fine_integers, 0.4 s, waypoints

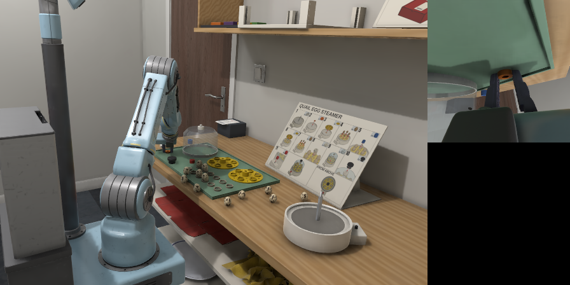R 430 504 23, 22 43 -87, -88 47 1, 22. Base. Camera -207 -810 514, 53 80 -30, 84 -54 4
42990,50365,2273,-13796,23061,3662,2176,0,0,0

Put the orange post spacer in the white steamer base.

43097,49328,4523,-13855,23063,3680,1689,0,-1,0
